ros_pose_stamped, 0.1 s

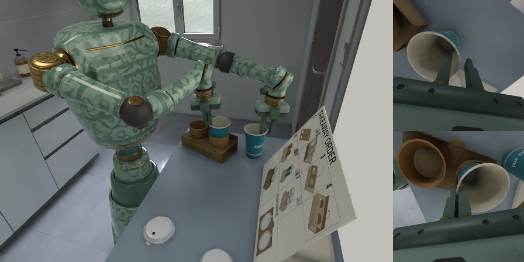R 388 135 136, 9 6 -99, 89 45 10, 3. L 586 238 114, -9 -6 -99, 80 59 -11, 25. Base. Camera 880 -555 628, -53 66 -53, 80 60 -5
right_pose: {position: {x: 0.3876, y: 0.1348, z: 0.1362}, orientation: {x: 0.521, y: 0.852, z: 0.046, w: 0.023}}
right_gripper: {position: 0.0034}
left_pose: {position: {x: 0.5856, y: 0.2380, z: 0.1137}, orientation: {x: -0.448, y: -0.892, z: 0.049, w: 0.027}}
left_gripper: {position: 0.0251}
base: {forward: 0.0000, left: 0.0000, turn_left: 0.000}

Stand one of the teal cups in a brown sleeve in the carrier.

right_pose: {position: {x: 0.3871, y: 0.1350, z: 0.1187}, orientation: {x: 0.521, y: 0.852, z: 0.047, w: 0.023}}
right_gripper: {position: 0.0036}
left_pose: {position: {x: 0.5861, y: 0.2381, z: 0.1131}, orientation: {x: -0.449, y: -0.892, z: 0.046, w: 0.028}}
left_gripper: {position: 0.0192}
